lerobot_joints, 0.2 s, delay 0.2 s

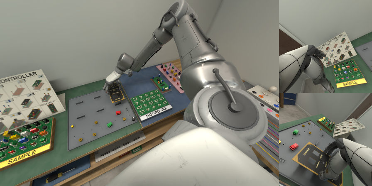R joints 95 62 -136 95 8 23 68, 617 -228 99, 1 2 -100, 25 97 2, 68, tips 12 9 134, 26 91 135, 7 94 135, -12 47 60. L joints 52 74 -16 126 74 -100 54, 580 345 417, 0 0 -100, -100 0 0, 104, tips 9 10 133, 25 -112 135, 6 -113 135, -11 -113 131. Torso joints 821. Base. Head -39 48. Camera 117 -50 637, 51 -42 -75, -63 -77 0
{"right_j1.pos": 94.8, "right_j2.pos": 61.6, "right_j3.pos": -135.5, "right_j4.pos": 95.4, "right_j5.pos": 7.7, "right_j6.pos": 23.5, "right_j7.pos": 68.3, "right_grip.pos": 65, "right_thumb_x.pos": 11.7, "right_thumb_y.pos": 8.7, "right_thumb_z.pos": 133.8, "right_index_x.pos": 25.7, "right_index_y.pos": 91.2, "right_index_z.pos": 135.4, "right_middle_x.pos": 7.2, "right_middle_y.pos": 94.0, "right_middle_z.pos": 135.4, "right_ring_x.pos": -11.6, "right_ring_y.pos": 47.0, "right_ring_z.pos": 60.0, "left_j1.pos": 52.0, "left_j2.pos": 73.6, "left_j3.pos": -16.0, "left_j4.pos": 126.5, "left_j5.pos": 73.5, "left_j6.pos": -99.6, "left_j7.pos": 54.0, "left_grip.pos": 100, "left_thumb_x.pos": 8.8, "left_thumb_y.pos": 9.9, "left_thumb_z.pos": 133.1, "left_index_x.pos": 24.9, "left_index_y.pos": -112.5, "left_index_z.pos": 134.8, "left_middle_x.pos": 6.5, "left_middle_y.pos": -112.6, "left_middle_z.pos": 135.3, "left_ring_x.pos": -11.4, "left_ring_y.pos": -113.3, "left_ring_z.pos": 131.3, "t1.pos": 820.7, "forward.pos": 0.0, "left.pos": 0.0, "turn_left.pos": 0.0, "pan.pos": -39.3, "tilt.pos": 48.3}

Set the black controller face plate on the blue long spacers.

{"right_j1.pos": 87.2, "right_j2.pos": 73.6, "right_j3.pos": -128.1, "right_j4.pos": 91.7, "right_j5.pos": -8.3, "right_j6.pos": 32.9, "right_j7.pos": 73.4, "right_grip.pos": 51, "right_thumb_x.pos": 12.7, "right_thumb_y.pos": 32.5, "right_thumb_z.pos": 131.7, "right_index_x.pos": 24.4, "right_index_y.pos": 79.4, "right_index_z.pos": 134.4, "right_middle_x.pos": 6.8, "right_middle_y.pos": 82.2, "right_middle_z.pos": 133.5, "right_ring_x.pos": -11.1, "right_ring_y.pos": 46.3, "right_ring_z.pos": 60.4, "left_j1.pos": 52.2, "left_j2.pos": 73.6, "left_j3.pos": -16.0, "left_j4.pos": 126.4, "left_j5.pos": 73.5, "left_j6.pos": -99.7, "left_j7.pos": 53.9, "left_grip.pos": 100, "left_thumb_x.pos": 8.8, "left_thumb_y.pos": 9.9, "left_thumb_z.pos": 133.1, "left_index_x.pos": 24.9, "left_index_y.pos": -112.5, "left_index_z.pos": 134.8, "left_middle_x.pos": 6.5, "left_middle_y.pos": -112.6, "left_middle_z.pos": 135.3, "left_ring_x.pos": -11.4, "left_ring_y.pos": -113.3, "left_ring_z.pos": 131.3, "t1.pos": 819.7, "forward.pos": 0.0, "left.pos": 0.0, "turn_left.pos": 0.0, "pan.pos": -39.2, "tilt.pos": 48.3}
